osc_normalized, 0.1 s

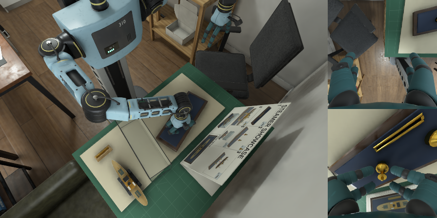R 538 -15 859, 10 -4 -99, 35 94 0, 28, tips 19 -22 109, 19 22 109, -19 22 109, -19 -22 109. L 378 366 1083, 0 0 -100, 0 -100 0, 112, tips 19 66 131, 19 -66 131, -19 -66 131, -19 66 131. Base. Camera 702 -278 1687, -32 30 -90, 69 72 0

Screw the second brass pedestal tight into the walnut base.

[-0.002, 0.028, 0.003, -0.003, 0.001, 0.344, 0.50, 0.000, 0.000, 0.000, 0.000, 0.000, 0.000, 0.000, 0.000, 0.000, 0.000, 0.000, 0.000, 0.000, 0.000, 0.000, 0.000, 0.000, 0.000, -1.00, 0.000, 0.000, 0.000, 0.000, 0.000, 0.000, 0.000, 0.000, 0.000, 0.000, 0.000, 0.000, 0.000, 0.000, 0.000]
